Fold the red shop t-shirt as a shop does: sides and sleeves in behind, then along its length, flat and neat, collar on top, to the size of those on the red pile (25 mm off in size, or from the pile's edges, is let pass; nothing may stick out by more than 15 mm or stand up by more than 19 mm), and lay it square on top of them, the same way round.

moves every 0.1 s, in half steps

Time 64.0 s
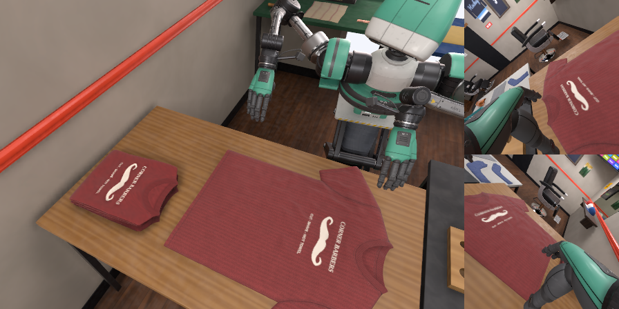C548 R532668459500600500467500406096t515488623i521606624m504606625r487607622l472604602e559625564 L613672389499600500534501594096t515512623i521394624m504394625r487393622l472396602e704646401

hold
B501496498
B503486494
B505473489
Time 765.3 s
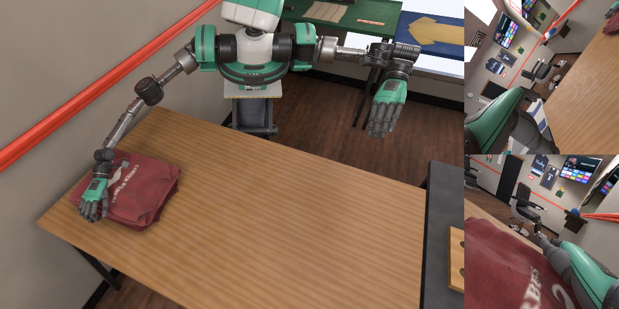C548 R383731393509591459473462411000t564595580i523580605m504584611r487579606l469569591e415682510 L610649411502592461561530573096t515512623i521394624m504394625r487393622l472396602e649652515

R469498511
R467498512
R467498512
R470500513
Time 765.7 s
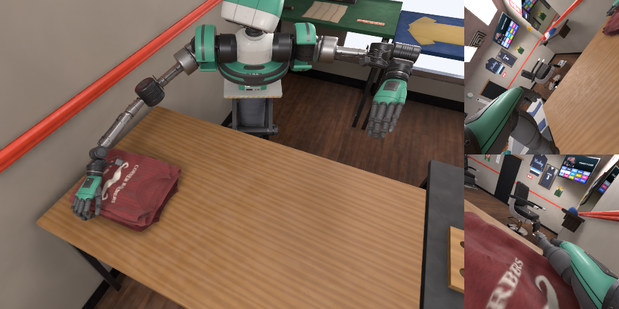C548 R376731395509590458472462412000t564595580i523580605m504584611r487579606l469569591e416682509 L610649411502592461561530573096t515512623i521394624m504394625r487393622l472396602e649652515

R472500512
R473500510
R477498508
hold
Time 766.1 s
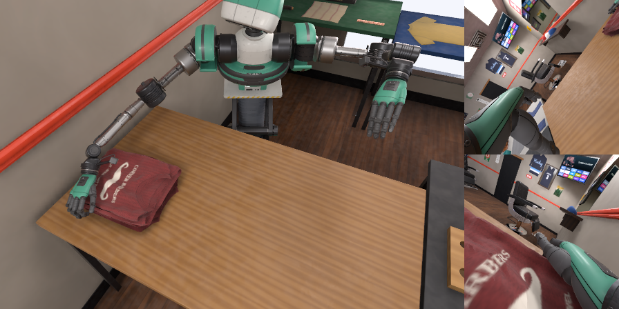C548 R370731397509590458472462412000t564595580i523580605m504584611r487579606l469569591e418681505 L610649411502592461561530573096t515512623i521394624m504394625r487393622l472396602e649652515

R495500503
hold
hold
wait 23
R501498502
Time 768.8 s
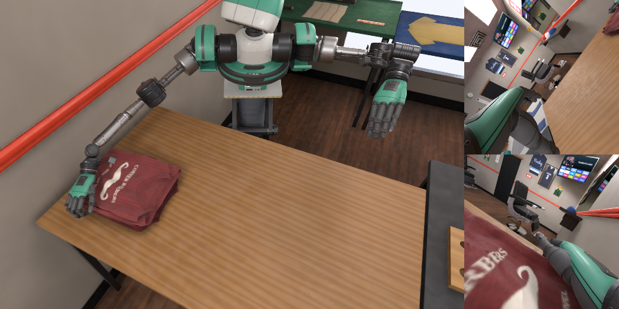C548 R370731397509590458472462412000t564595580i523580605m504584611r487579606l469569591e419681505 L610649411502592461561530573096t515512623i521394624m504394625r487393622l472396602e649652515

R502498503
R502500506
R503500508
R504500507500498500500
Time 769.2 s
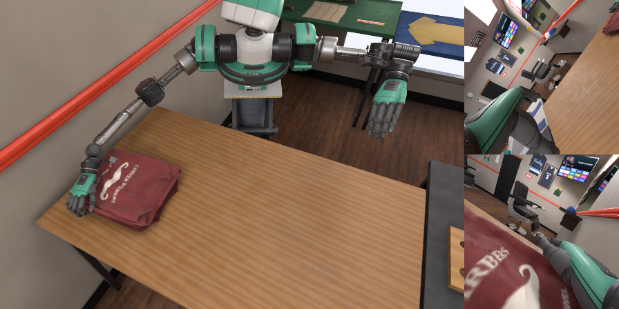C548 R371731398509590458472462412000t564595580i523580605m504584611r487579606l469569591e417682508 L610649411502592461561530573096t515512623i521394624m504394625r487393622l472396602e649652515

R503500508
R504498507500498500500
R506498508
R504500509500498500500
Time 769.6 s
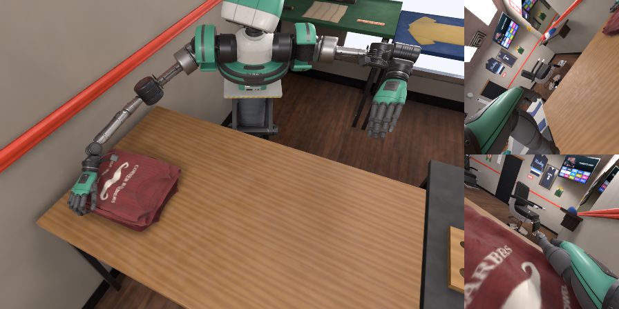C548 R371731400509591459474462411000t564595580i523580605m504584611r487579606l469569591e415683511 L610649411502592461561530573096t515512623i521394624m504394625r487393622l472396602e649652515

R504500509
R504500509500498500500
R504498509
R504498507500498500500
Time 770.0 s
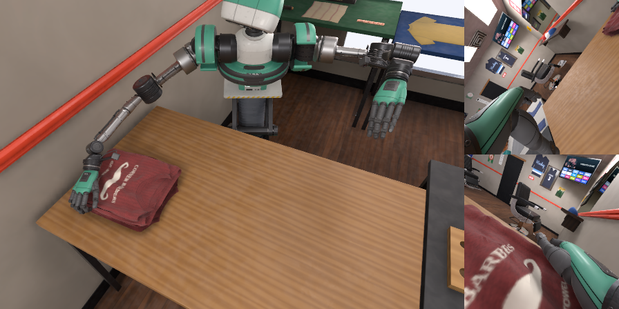C548 R372731402510591459475462411000t564595580i523580605m504584611r487579606l469569591e413683515 L610649411502592461561530573096t515512623i521394624m504394625r487393622l472396602e649652515

R504500507
R504500507500498500500
R503500508
R504498507500498500500
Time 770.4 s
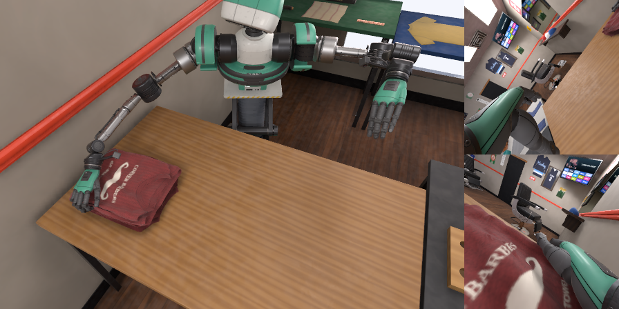C548 R373731403510591459476462411000t564595580i523580605m504584611r487579606l469569591e411683517 L610649411502592461561530573096t515512623i521394624m504394625r487393622l472396602e649652515

R502498506l500499500
hold
hold
hold
R499500491l499500500
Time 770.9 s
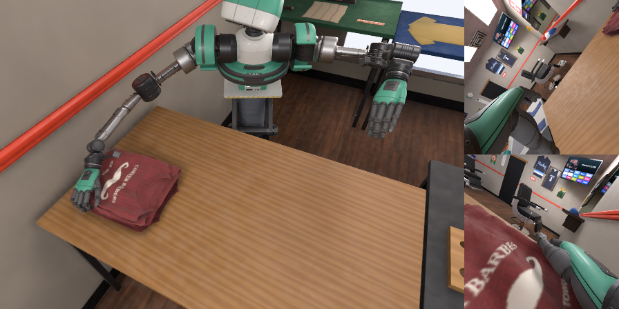C548 R373731404510591459476462410000t564595580i523580605m504584611r487579606l469569591e411683518 L610649411502592461561530573096t515512623i521394624m504394625r487393622l472396602e649652515

R500500481
R500500474
R501500473500502500500
R506500477l501500500
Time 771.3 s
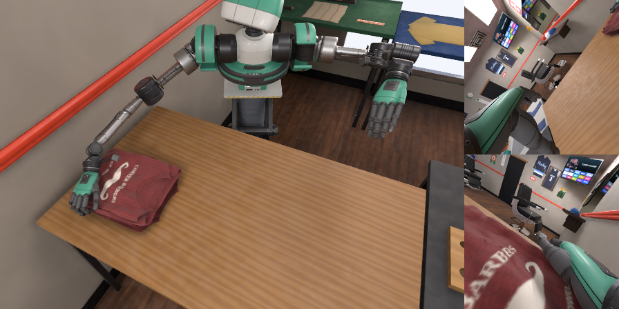C548 R373731399510591459476462411000t564595580i523580605m504584611r487579606l468568591e415683511 L610649411502592461561530573096t515512623i521394624m504394625r487393622l472396602e649652515

R509500482
R514500486
R517498489
R521498488
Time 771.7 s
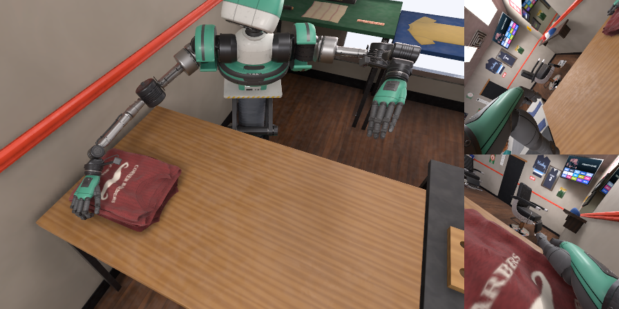C548 R376731395510591459475462411000t564595580i523580605m504584611r487579606l469569591e417683508 L610649411502592461561530573096t515512623i521394624m504394625r487393622l472396602e649652515

R524500489
R529500486e495496503
R532500486
R532498486
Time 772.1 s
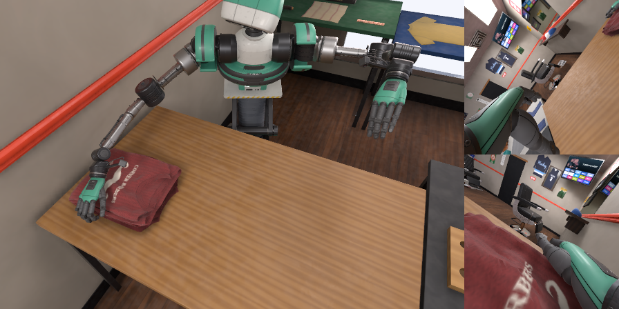C548 R382731393510591459475462411000t564595580i523580605m504584611r487579606l469569591e416682509 L610649411502592461561530573096t515512623i521394624m504394625r487393622l472396602e649652515

R534500487
R536498486
R537498487
R534498487
